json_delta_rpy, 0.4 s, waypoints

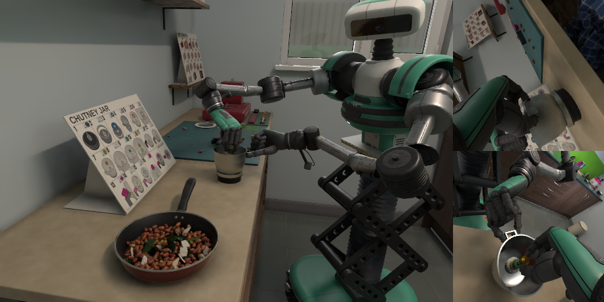R 552 -49 913, 1 -1 -100, -63 78 -2, 5, tips 15 33 124, 16 62 126, 7 44 66, -10 42 60, -21 41 54. L 484 -51 893, 95 3 -31, -3 100 1, 11, tips 15 -28 124, 15 -65 125, 6 -44 65, -10 -41 57, -21 -41 52. Base. Camera 800 934 1244, -22 -92 -32, -97 22 3

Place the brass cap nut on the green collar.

{"right": {"position": {"x": 0.3, "y": 0.6, "z": -8.9}, "rotation": {"roll": -1.2, "pitch": -1.1, "yaw": 0.0}, "grip": 0.00, "thumb": {"thumb_x": 1.0, "thumb_y": 6.7, "thumb_z": -1.7}, "index": {"index_x": 0.8, "index_y": -7.2, "index_z": -1.3}, "middle": {"middle_x": 0.0, "middle_y": 0.1, "middle_z": -0.5}, "ring": {"ring_x": -0.2, "ring_y": 0.0, "ring_z": -0.8}, "little": {"little_x": 0.2, "little_y": 0.1, "little_z": -0.3}}, "left": {"position": {"x": -0.6, "y": -0.5, "z": 0.4}, "rotation": {"roll": -0.4, "pitch": 0.2, "yaw": 0.8}, "grip": 0.00, "thumb": {"thumb_x": 4.0, "thumb_y": -34.7, "thumb_z": -15.8}, "index": {"index_x": 6.2, "index_y": 35.6, "index_z": -17.1}, "middle": {"middle_x": 0.0, "middle_y": -0.5, "middle_z": -2.1}, "ring": {"ring_x": -0.5, "ring_y": -0.6, "ring_z": -0.8}, "little": {"little_x": 0.1, "little_y": -0.5, "little_z": -1.2}}, "base": {"forward": 0.3, "left": 0.2, "turn_left": -0.1}}
